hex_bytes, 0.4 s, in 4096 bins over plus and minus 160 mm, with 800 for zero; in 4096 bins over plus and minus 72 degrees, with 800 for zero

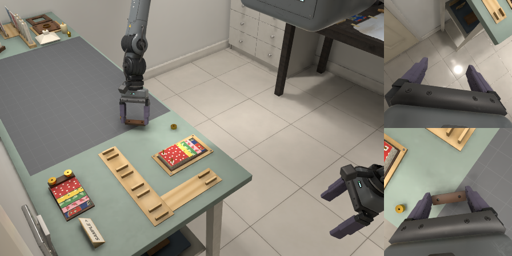R -238 791 991, -6 90 -43, -99 1 14, 81. L 317 657 461, -48 88 4, 11 1 99, 94. Base. Camera 830, -1 64 77, 100 2 0

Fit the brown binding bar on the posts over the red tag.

A7664C6A07877FD8EC393800800800800800800000800800800
